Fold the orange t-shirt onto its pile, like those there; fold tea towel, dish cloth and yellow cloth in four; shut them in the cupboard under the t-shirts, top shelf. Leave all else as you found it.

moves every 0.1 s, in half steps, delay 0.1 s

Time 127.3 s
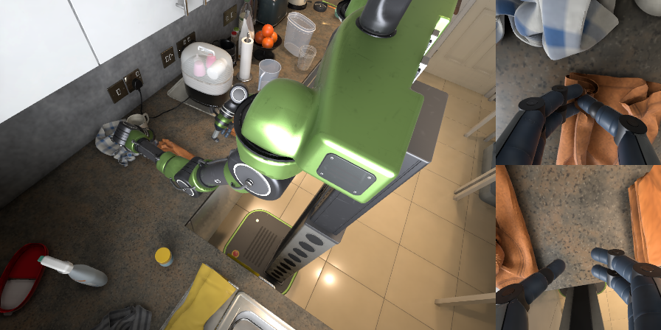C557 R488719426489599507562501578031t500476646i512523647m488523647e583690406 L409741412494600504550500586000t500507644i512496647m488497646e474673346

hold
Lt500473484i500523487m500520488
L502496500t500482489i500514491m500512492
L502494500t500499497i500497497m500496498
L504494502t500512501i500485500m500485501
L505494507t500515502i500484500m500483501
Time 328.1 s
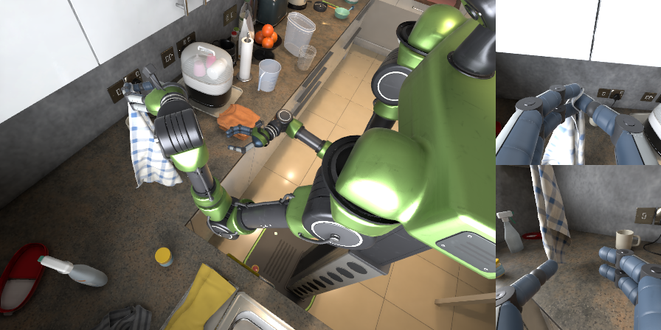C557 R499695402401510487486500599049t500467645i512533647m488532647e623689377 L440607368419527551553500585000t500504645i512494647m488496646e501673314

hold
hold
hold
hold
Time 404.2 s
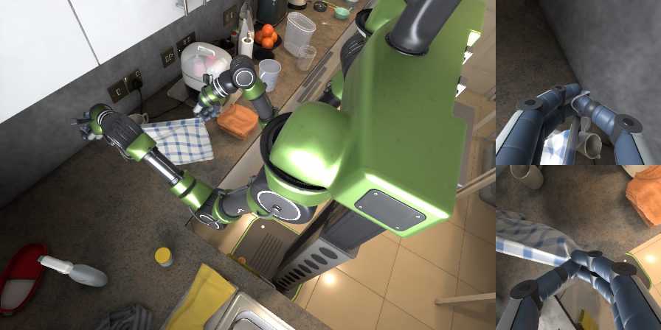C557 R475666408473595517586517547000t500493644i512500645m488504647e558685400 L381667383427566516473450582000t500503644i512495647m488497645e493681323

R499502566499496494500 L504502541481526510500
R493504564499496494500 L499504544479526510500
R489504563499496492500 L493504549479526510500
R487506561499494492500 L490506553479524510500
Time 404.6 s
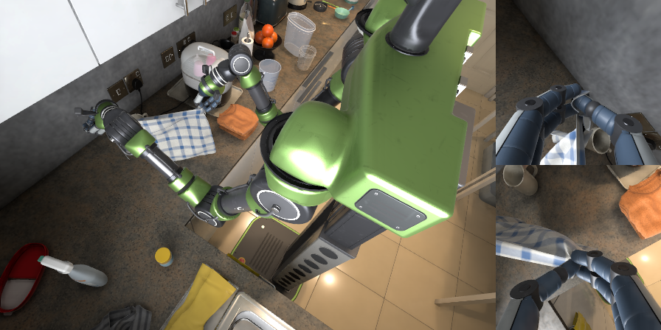C557 R474667420476596515586514549000t500493644i512500645m488504647e555684405 L381667390425564519489460591000t500503644i512495647m488496645e492680325

R485508559497494492500 L488508555479524510500
R486512555497494494500 L486512553479524508500
R487520545497496494500 L487518545479524508500
R492526535499496494500 L492526533479522506500
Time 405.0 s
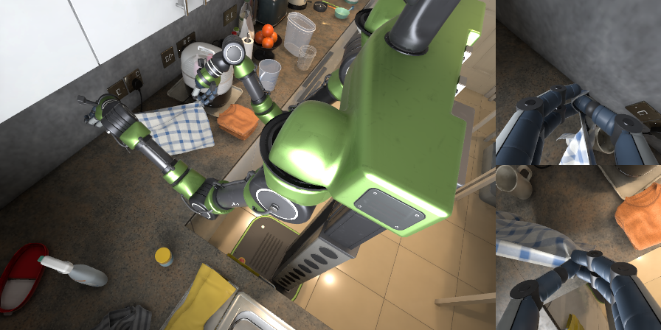C557 R471669430480597512585511552000t500493644i512500645m488504647e551682411 L379669400425562521505473596000t500503644i512495647m488496645e487676329

R496534518 L496532518480518502500
R502540502500496498500 L502538502482516500500
R508546483 L506544483484512498500
R513548469500496500500 L511548469486508496500
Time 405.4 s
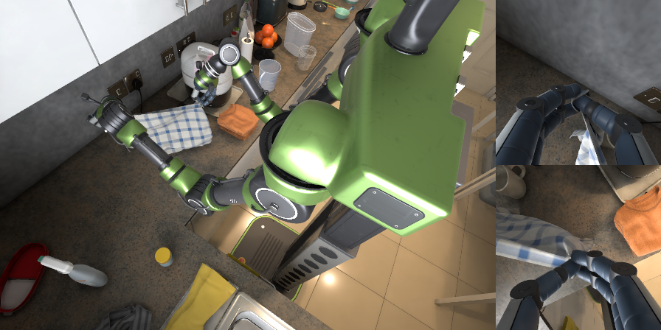C557 R470676433482598511584509554000t500493644i512500645m488504647e552682412 L378676403426564522516485598000t500503644i512495647m488496645e485674331

R517548458 L515548459489506493500
R517546454500496500500 L517546454491504493500
R518546450502496498500 L516544449491504493500
R518544450502496498500 L518544448491504493500
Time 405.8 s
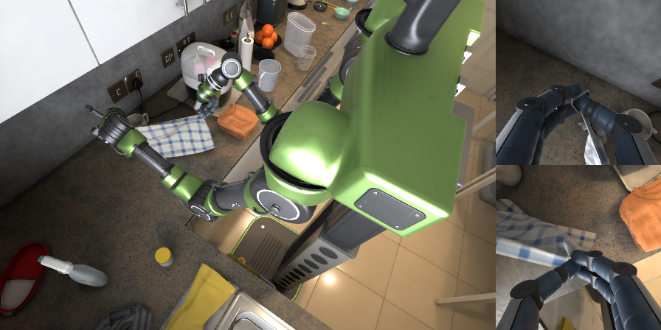C557 R473684426482598511583509555000t500494644i512500645m488504647e560685407 L380685396429568520519491598000t500503644i512495647m488496645e487676328

R518544448500496500500 L518544448491504493500
R520544448500496500500 L518542448491502493500
R520546448500496500500 L518542450491502493500
R520544448500494500500 L518542450493502493500
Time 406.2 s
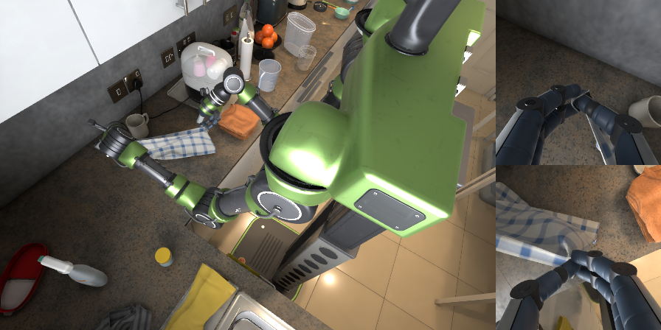C557 R476693417483598511581508558000t500494644i512500645m488504647e568688403 L383693387433572518521495598000t500503644i512495647m488496645e490679323

R520544448 L518544450493502493500
R520544448502496502500 L518544448493502493500
R520546448502496502500 L518544448493502493500
R520546450 L518544450493502493500
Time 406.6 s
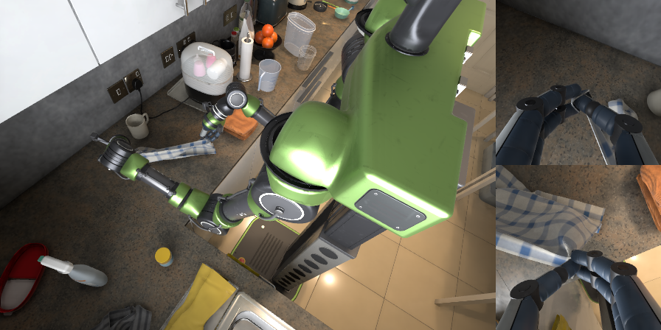C557 R479701408482598512580508560000t500494644i512500645m488504647e576689399 L386701378436575516522499598000t500503644i512495647m488496645e494682319

R518546450502496500500 L520544450493502493500
R518546450502496500500 L518544450493502493500
R518546450502496502500 L518544450495502493500
R520546450500496502500 L518544450495502493500
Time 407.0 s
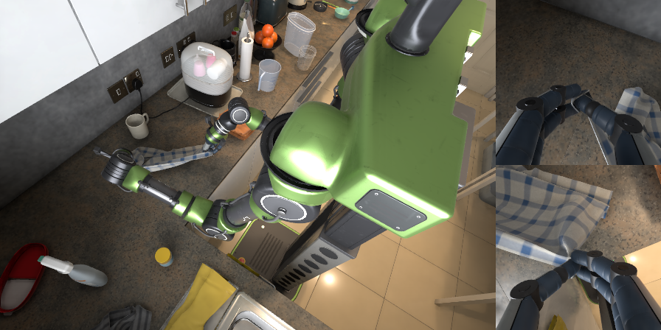C557 R481709399482597513578507562000t500494644i512500645m488504647e584690397 L389709369439578513523502597000t500503644i512495647m488496645e497684316

R520544450500496502500 L518544450495502493500
R520544448 L520544450493502493500
R520544450502496502500 L518544450493502493500
R520544448502496502500 L518544450495502493500
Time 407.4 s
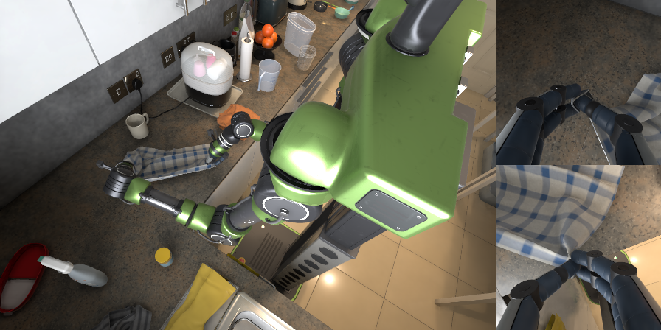C557 R484717390480597513577507563000t500494644i512500645m488504647e591690397 L392717360443581511525504597000t500503644i512495647m488496645e501685312

R520542450502494502500 L518544448495502493500
R520540448502494500500 L518542448495502493500
R520538448502494500500 L520542448495500493500
R520536446502492500500 L520542448495500493500
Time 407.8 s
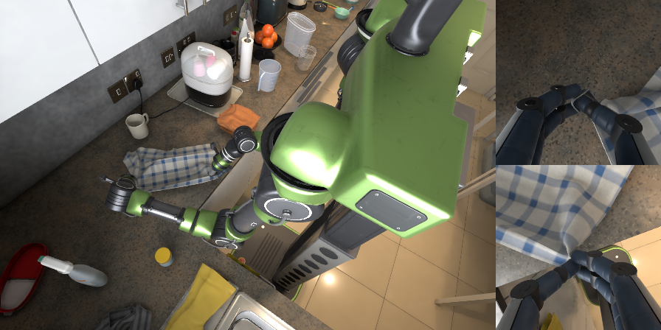C557 R488725380480597514575506566000t500494644i512500645m488504647e596690398 L395726350446584509526506596000t500503644i512495647m488496645e503686310

R520536448502492500500 L520542448495500493500
R520536448502492500500 L518540448495500493500
R520536448500492500500 L518540448495500491500
R520534448500492500500 L518538450497500492500
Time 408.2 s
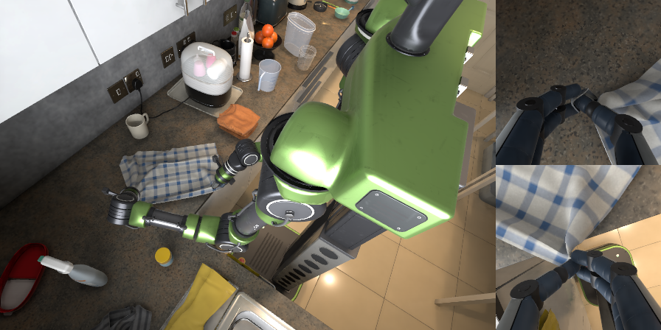C557 R491732371479597514572505569000t500494644i512500645m488504647e597690400 L398733341450586507527508596000t500503644i512495647m488496645e506687307

R515528455500494500500 L515532457497500494500
R512520467 L512524467
R508510483500498502500 L508512483498500498500
R505504492500498502500
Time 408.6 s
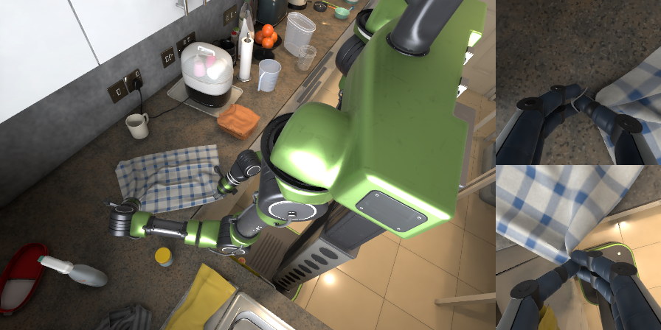C557 R493737363479597514570505572000t500494644i512500645m488504647e597690401 L400739334453588506527508596000t500503644i512495647m488496645e507688306

L504500498
hold
hold
L502502498t500478486i500520489m500517491
L501506494t500495495i500504495m500502497
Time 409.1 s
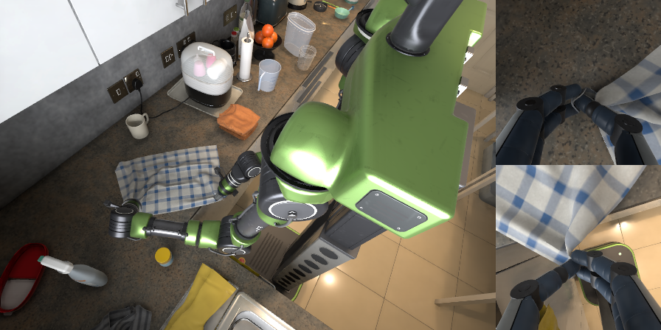C557 R493737363478597514569505572000t500494644i512500645m488504647e597690401 L400740333454588506527508596000t500503644i512495647m488496645e508688305

L499508490t500516501i500486499m500484501
L499508488t500523501i500481499m500483501
L497508488t500526503i500479501m500477502
L497506488t500514501i500488501m500487501
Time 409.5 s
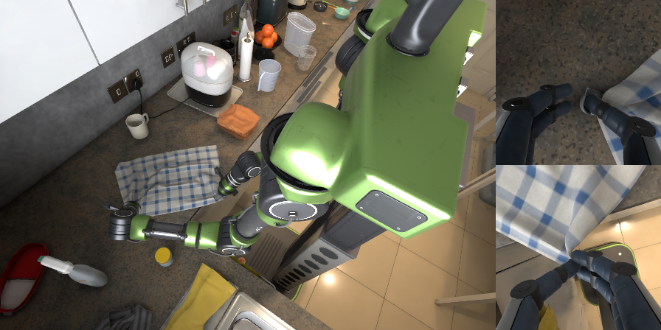C557 R493737363478597514569505572000t500494644i512500645m488504647e597690401 L400741331454588506527508596020t500520645i512482646m488483646e507688305

L497504488t500504500m500494500
L500502486i500499500m500499500
L500500486
L500500486t500499500
